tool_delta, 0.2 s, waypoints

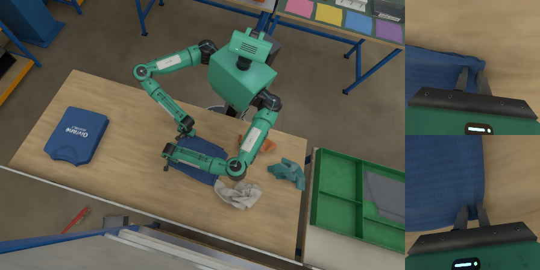R -9 1302 513, -1 100 0, -90 -1 43, 21. L -95 1303 343, -1 100 0, -91 0 42, 21. Base. Camera 2123, 7 93 37, 100 -8 0

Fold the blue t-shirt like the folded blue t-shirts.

R499498504501500500497 L501498504500500500497 B500500500
